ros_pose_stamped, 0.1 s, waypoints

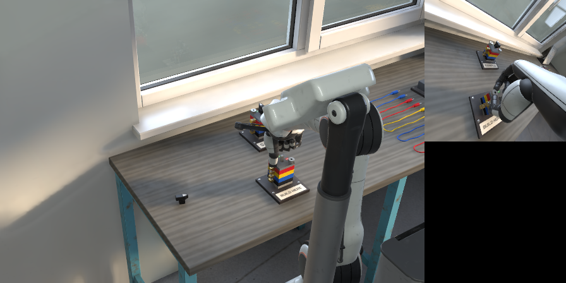R 537 -196 95, 3 -4 -100, 72 -69 5, 3, tips 24 49 154, 27 83 157, 9 64 98, -14 59 88, -30 58 79. Base. Camera -514 641 1128, 70 -41 -59, -50 -86 0
pose: {position: {x: 0.5374, y: -0.1961, z: 0.0949}, orientation: {x: 0.919, y: 0.392, z: 0.004, w: 0.023}}
gripper: {position: 0.0030}
thumb: {thumb_x: 0.0235, thumb_y: 0.0488, thumb_z: 0.1538}
index: {index_x: 0.0269, index_y: 0.0827, index_z: 0.1566}
middle: {middle_x: 0.0091, middle_y: 0.0635, middle_z: 0.0985}
ring: {ring_x: -0.0138, ring_y: 0.0595, ring_z: 0.0879}
little: {little_x: -0.0304, little_y: 0.0580, little_z: 0.0790}
base: {forward: 0.0000, left: 0.0000, turn_left: 0.000}

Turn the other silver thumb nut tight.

pose: {position: {x: 0.5377, y: -0.1950, z: 0.0946}, orientation: {x: 0.922, y: 0.387, z: 0.004, w: 0.022}}
gripper: {position: 0.0069}
thumb: {thumb_x: 0.0255, thumb_y: 0.0448, thumb_z: 0.1528}
index: {index_x: 0.0259, index_y: 0.0867, index_z: 0.1556}
middle: {middle_x: 0.0090, middle_y: 0.0635, middle_z: 0.0986}
ring: {ring_x: -0.0138, ring_y: 0.0595, ring_z: 0.0881}
little: {little_x: -0.0307, little_y: 0.0581, little_z: 0.0780}
base: {forward: 0.0001, left: 0.0003, turn_left: 0.001}
